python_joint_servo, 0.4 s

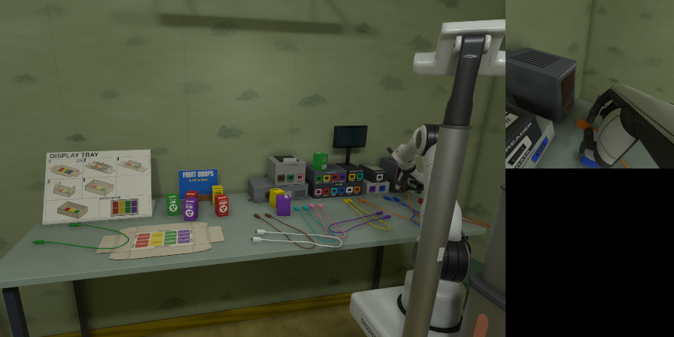R joints 27 30 85 -52 41 89, 719 -403 856, 41 1 -91, 0 -100 -1, 2, tips 25 49 154, 29 80 157, 10 64 88, -14 62 79, -32 60 71. Torso joints 344. Base. Camera -563 670 1391, 94 -21 -27, -21 -98 1
arm.servo_j([0.470, 0.515, 1.486, -0.911, 0.712, 1.553])
arm.gripper.move(0.002)
arm.move_thumb(0.025, 0.049, 0.154)
arm.move_index(0.029, 0.080, 0.157)
arm.move_middle(0.010, 0.064, 0.088)
arm.move_ring(-0.014, 0.062, 0.079)
arm.move_little(-0.032, 0.060, 0.071)
torso.move(0.344)
base.move(0.000, 0.000, 0.000)

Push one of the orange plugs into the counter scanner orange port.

arm.servo_j([0.503, 0.603, 1.395, -0.936, 0.717, 1.597])
arm.gripper.move(0.000)
arm.move_thumb(0.029, 0.072, 0.142)
arm.move_index(0.031, 0.057, 0.142)
arm.move_middle(0.010, 0.065, 0.088)
arm.move_ring(-0.015, 0.062, 0.079)
arm.move_little(-0.031, 0.060, 0.072)
